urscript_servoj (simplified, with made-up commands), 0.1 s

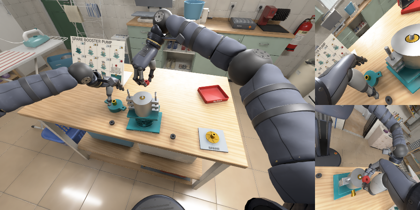R joints 95 13 -82 57 126 -93 -77, 554 -7 269, 0 0 -100, -58 81 0, 18, tips 14 28 124, 24 60 125, 6 64 125, -10 43 56, -22 41 51. L joints 88 45 -92 98 68 -54 35, 607 152 153, 1 -1 -100, -90 43 -1, 96, tips 15 12 123, 21 -105 124, 4 -106 125, -13 -106 122, -27 -101 104. Torso joints 756. Base. Head -6 48. Camera 128 -7 586, 67 -8 -74, -11 -99 0
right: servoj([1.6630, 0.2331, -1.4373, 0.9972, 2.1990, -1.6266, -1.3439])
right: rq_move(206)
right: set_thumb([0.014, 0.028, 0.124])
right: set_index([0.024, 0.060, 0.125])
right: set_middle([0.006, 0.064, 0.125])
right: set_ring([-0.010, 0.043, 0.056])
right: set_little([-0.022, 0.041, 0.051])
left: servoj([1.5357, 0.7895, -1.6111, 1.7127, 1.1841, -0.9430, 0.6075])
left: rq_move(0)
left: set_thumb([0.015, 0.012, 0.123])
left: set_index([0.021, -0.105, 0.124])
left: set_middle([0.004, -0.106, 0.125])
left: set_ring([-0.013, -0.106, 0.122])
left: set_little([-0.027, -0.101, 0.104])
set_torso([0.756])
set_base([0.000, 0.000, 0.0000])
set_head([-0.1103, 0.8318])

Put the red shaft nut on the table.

right: servoj([1.6423, 0.4226, -1.4624, 1.1812, 2.1537, -1.4157, -1.0987])
right: rq_move(246)
right: set_thumb([0.016, 0.044, 0.119])
right: set_index([0.022, 0.052, 0.122])
right: set_middle([0.006, 0.057, 0.122])
right: set_ring([-0.011, 0.043, 0.056])
left: servoj([1.6098, 0.7497, -1.6091, 1.8349, 1.1406, -1.0727, 0.8257])
left: set_index([0.022, -0.105, 0.124])
left: set_little([-0.028, -0.104, 0.102])
